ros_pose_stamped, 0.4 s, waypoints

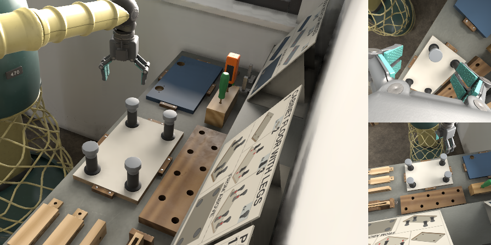R 525 194 200, 1 0 -100, 83 55 1, 112. Camera 1275 -552 894, -43 64 -63, 79 61 9
pose: {position: {x: 0.5248, y: 0.1940, z: 0.1999}, orientation: {x: 0.473, y: 0.881, z: 0.004, w: 0.003}}
gripper: {position: 0.1120}

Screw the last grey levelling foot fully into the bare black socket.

pose: {position: {x: 0.5235, y: 0.1934, z: 0.2017}, orientation: {x: 0.471, y: 0.882, z: 0.001, w: 0.002}}
